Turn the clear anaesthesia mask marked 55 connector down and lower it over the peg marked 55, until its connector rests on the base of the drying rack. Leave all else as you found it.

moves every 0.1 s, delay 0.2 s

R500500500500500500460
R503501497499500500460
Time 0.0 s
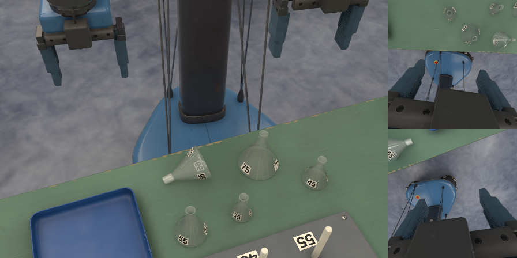C549 R458611378500600500402500481094e462570456 L542595377500600500402500482094e560562451

R508503491497500499460
R516507482494499498500
R524511472491499498460
R530514466489499498467
R532515463488499497500
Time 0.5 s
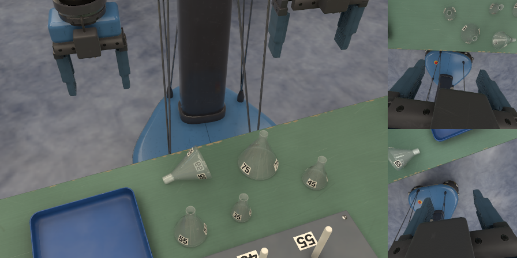C549 R463613372502600494402500480066e463570455 L542595377500600500402500482094e560562451

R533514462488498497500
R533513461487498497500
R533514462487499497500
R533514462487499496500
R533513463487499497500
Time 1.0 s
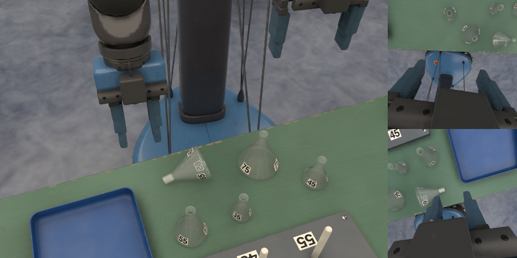C549 R480622351506596472402500478040e465568447 L542596377500600500402500482094e560562451

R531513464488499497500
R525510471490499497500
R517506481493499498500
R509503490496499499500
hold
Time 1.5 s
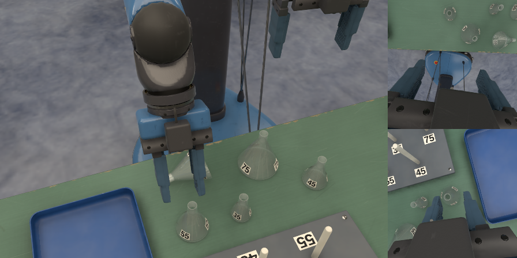C549 R496629332512588454403500476040e470565437 L542596377500600500402500482094e560562451

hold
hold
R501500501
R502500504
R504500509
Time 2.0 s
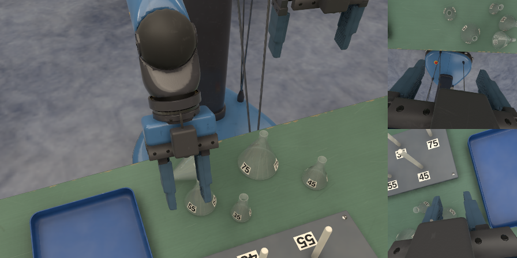C549 R498629331512587452403500476040e471564435 L542595377500600500402500482094e560562451

R507500517
R509501524
R509505522
R507509516
R503511508
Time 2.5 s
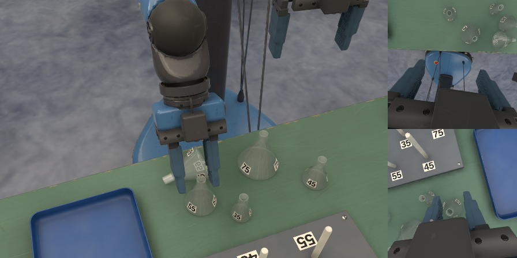C549 R501630339512587452403500475040e471567442 L542596377500600500402500482094e560562451

R501511502500500500469
R500509499
R500505499
hold
R500500501
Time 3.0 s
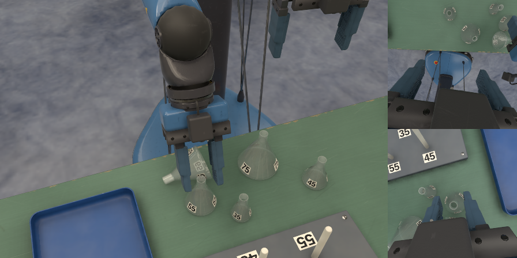C549 R503635342512587452403500476040e471567445 L542596377500600500402500482094e560562451

hold
hold
hold
hold
R500494500 L500500498499499502481
R500485500 L500501496498498504500
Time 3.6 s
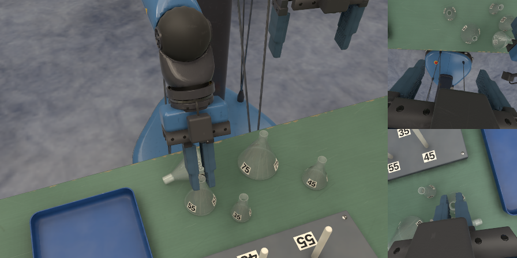C549 R503636342512587451403500476014e471567445 L542595377500600500402500482094e560562451

R500474500 L500502492497497508500
R500464500 L500503489496496511500
R500459500 L500503487495495513500
R501458500501500499500 L500503487494495513500
R503460498502501493500 L500503487494495513500
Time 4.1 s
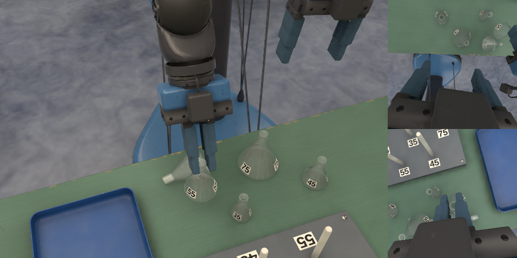C549 R503622342512586451403500475014e470568446 L541597373486599494404485477075e562563451

R506464497504502488500 L500503486494495513500
R508474496505502485500 L500503486495495513500
R509484495506502483500 L500503486495495514500
R509491495506502482500 L500503486494495514500
R509494495505502483500 L500503486494495513500
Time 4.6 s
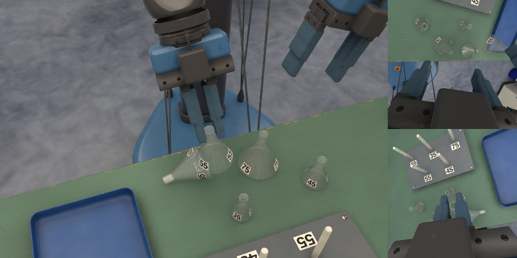C549 R505604341528585456404520479014e470567443 L541599365463591482414459470075e567564453

R508496496505502483500 L500502486494495513500
R508497496506502482500 L501502486495495513500
R508499496506502482500 L501502486495495513500
R507500496505502483500 L501501486494495513500
R507500496505502483500 L501501487494494513500
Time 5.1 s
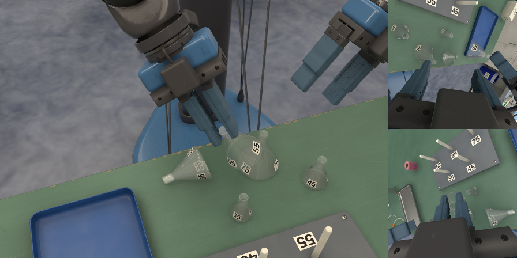C549 R510601338554576463416553487014e467566439 L541600357443576469431435468075e570564454

R508500496506502483500 L501501486494494514500
R507500496506502483500 L502501486494495514500
R507500495505502483500 L502501486494495513500
R507501495505502483500 L502501487495495513500
R507501495505502482500 L501501487495495513500
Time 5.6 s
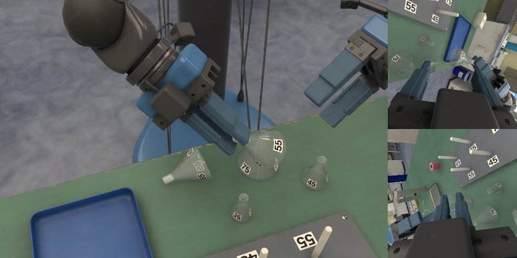C549 R514601335575558468438579497014e465564434 L542601349429555456454417470075e573564454

R506500495506502482500 L502501486495495513500
R506500496506502483500 L503501486494494513500
R507500495505502483500 L503501487494494513500
R507500495505502483500 L503500487495495513500
R506500495506502484500 L503500487495495513500
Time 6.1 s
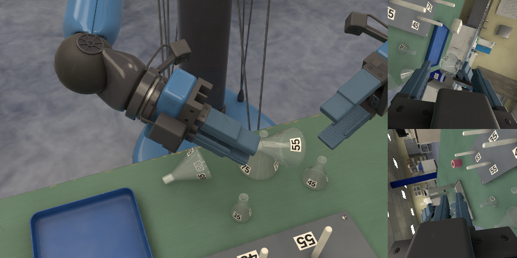C549 R518602332589532469468595507014e464562428 L543602341423531444480405475075e575562450

R505500495505502485500 L503501488495495512500
R504500496504502489500 L502501491496496509500
R502500498503501493500 L502500494498498505500
R501500500
hold
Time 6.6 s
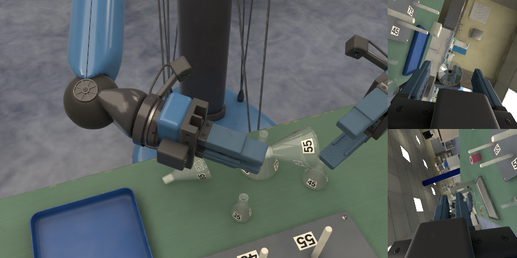C549 R521602329594510468495598517014e464556418 L544602334424510436502402483075e577558442

L499499501500500500500
hold
hold
L497500499
L492500498
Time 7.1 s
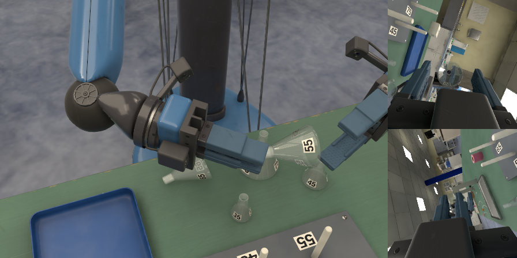C549 R521602330594509468496598517014e464555417 L544602334424509436503402483075e577557440

L485499497
L479499497
L480499497
L485499497500500500473
L490500498
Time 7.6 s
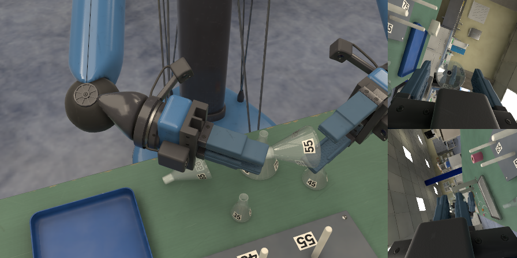C549 R521602329594509468496598517014e464555417 L537602333424509436503402483075e575557440

L495500499
L498500500
hold
hold
hold
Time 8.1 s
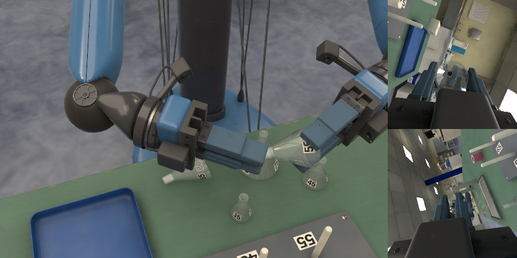C549 R521602329594509468497598517014e464555417 L533602332424509436503402483054e573556439

hold
R501500500500500500526
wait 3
R500499500
hold
R497500501 L501500500499500499500
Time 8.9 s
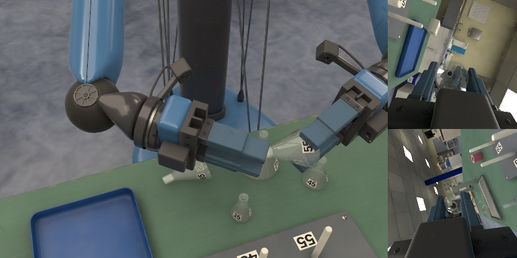C549 R521602330594509468497598517037e464555417 L533602332424509436503402483054e573556439

R494500501 L501500499499501496500
R489499501 L501500497499503492500
R482498501 L502501496499504488500
R477499501 L503501494498505484500
R476498502 L503501494497506482500
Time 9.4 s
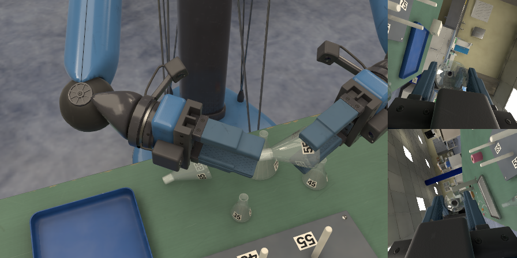C549 R519602330594509468497598517040e463555417 L533602331423513437496401484054e573556438

R480498501 L504501494498506482500
R486499501 L504502494498506483500
R493500501 L504501494498506483500
R497500501 L504501494497505482500
L504501494497505482500
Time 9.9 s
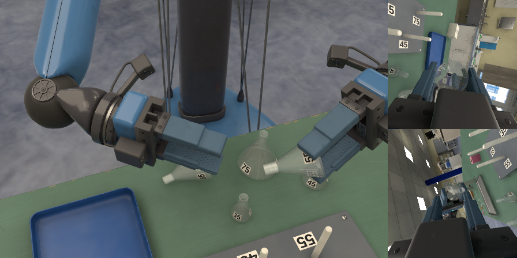C549 R507601331594509468497598517040e458556419 L535603328424535445464407491054e573554435

L504501494498506483500
L504501494498506482500
L504501494498506482500
L505501495498506483500
L505501494497506483500
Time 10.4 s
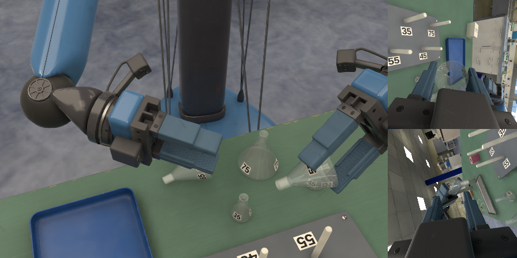C549 R507601331594509468497598517040e458556419 L537604325434557450434425502054e572551431

L505501494497506482500
L505501494498505482500
L506501494498505482500
L505501494498506482500
L505502494498506482500
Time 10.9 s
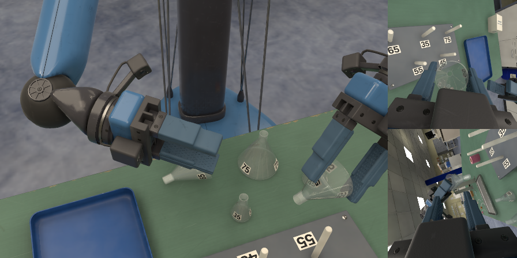C549 R507602331594509468497598517040e458556419 L540605321451574453414452514054e569548427

L505503494497506483500
L506505495497505483500
L505507496498505483500
L503507498498505486500
L502506499498503490500
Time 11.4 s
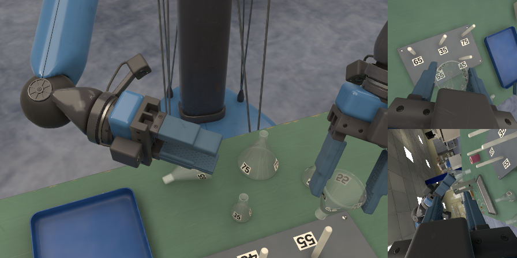C549 R507602331594509468497598517040e458556419 L543607318473584453405484526054e565544424

L501504500499501495500
L501501500500500498500
hold
hold
R500499500 L500499500
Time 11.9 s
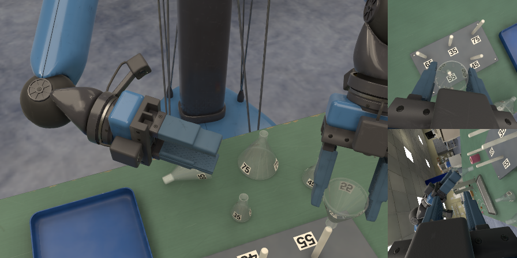C549 R507601331594509468497598517040e458556419 L544610317485587452405500531054e562543423

Re500505503 Le501504501
R500499500e501512506 Le501510502
Re501518509 Le501515503
Re501521510 Le501517502
Re501523510 Le501519502
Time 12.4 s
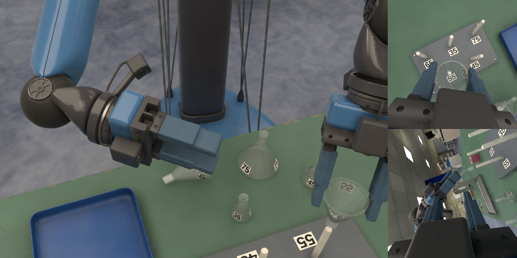C549 R507601331594509468496598517040e458559420 L544610317485587452405500531054e562545423

Re501524510 Le501520502
Re501524509 Le500520501
Re501523507 Le500519500
Re500521506 Le500518500
Re500519505 Le500516499
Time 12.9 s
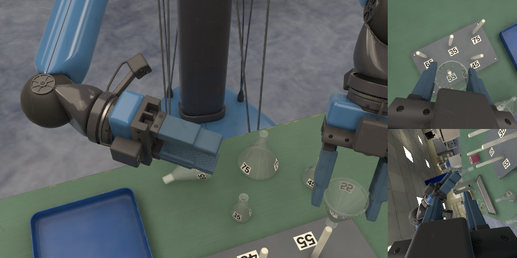C549 R507601331594509468496598517040e459571425 L544610317485587452405500531054e562556424

R500500500e500515503 Le500513499
Re500511502 Le500509499
L500500500
R500500501
hold
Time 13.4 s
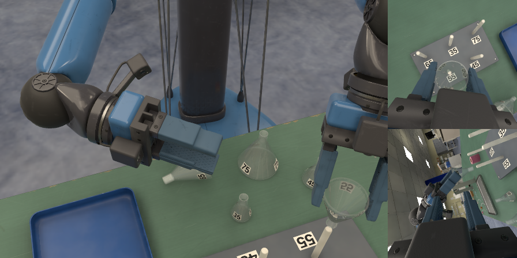C549 R507601330594509468496598517040e459581428 L544610317485587452405500531054e562564424

hold
hold
L500502501
L500504501
L500506500
L500508500
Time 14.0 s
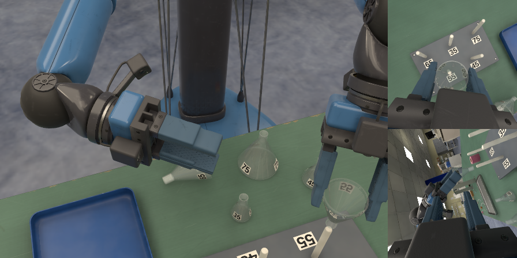C549 R507602331594509468497598517040e459581428 L544610317485587452405500531054e562564424

L500510500
L500514501
L500522500
L500529500
L500532500
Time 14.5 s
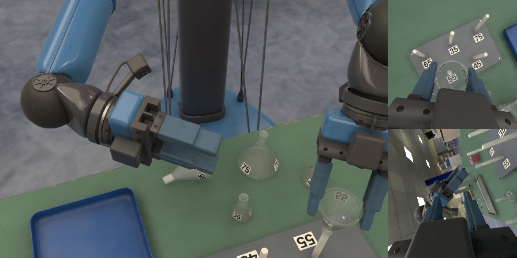C549 R507601331594509468497598517040e459581428 L544617317485587452405500531054e562564424

L500532501
L500526501
L500519501
L500511500
L500506500
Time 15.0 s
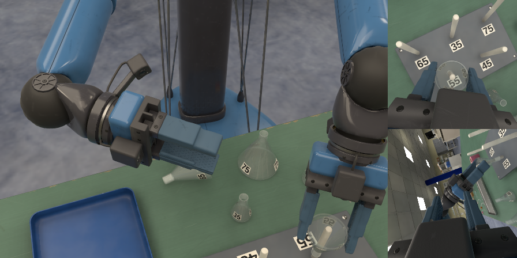C549 R507602331594509468497598517040e459581428 L544633317485587452405500531054e562562422

hold
hold
hold
L500501501501500500531
hold
hold
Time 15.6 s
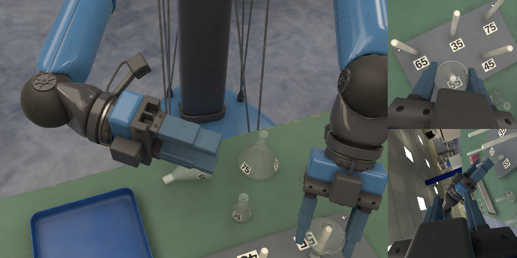C549 R507601331594509468497598517040e459581428 L544635317485586452405500531054e562560420

hold
hold
hold
hold
hold
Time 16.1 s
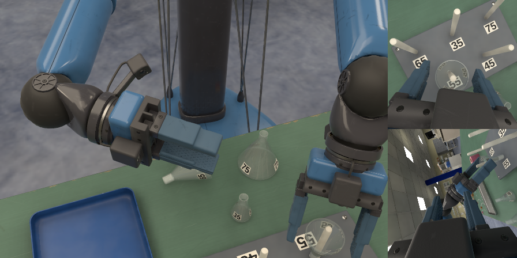C549 R507602331594509468497598517040e459581428 L544636317485587453405500531084e562560420

hold
L500493500
L500485500
L501474501
L501464504
L502457506
